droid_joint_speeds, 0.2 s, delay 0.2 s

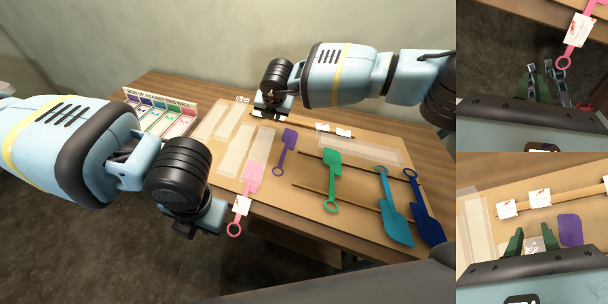R joints 135 28 -115 79 -104 68 -95, 690 -236 67, 41 -22 -89, -48 -88 0, 37. L joints 134 18 -103 126 94 -76 78, 342 31 61, 0 0 -100, -47 -88 0, 14. Torso joints 328. Base. Head -8 49. Camera 217 -11 446, 65 -9 -75, -14 -99 0

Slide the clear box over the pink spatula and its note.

[-0.01, -0.01, 0.00, -0.02, 0.00, -0.01, -0.01, 0.67, -0.01, 0.00, -0.01, -0.01, -0.01, 0.00, -0.01, 0.87, 0.002, 0.000, 0.000, 0.00, 0.00, 0.00]
